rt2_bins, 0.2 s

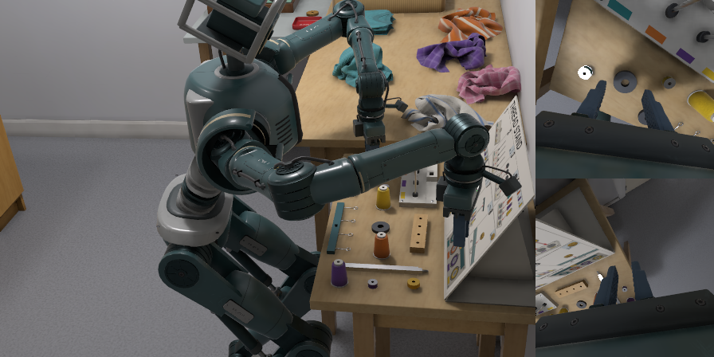R 478 -419 203, 1 0 -100, -33 -94 -1, 22. L 334 135 52, 0 0 -100, 18 -98 0, 55. Base. Camera 290 -1539 1021, -12 85 -52, 99 8 -9

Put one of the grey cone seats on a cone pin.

0 128 128 128 128 128 128 204 126 127 117 128 128 128 128 128 128 128
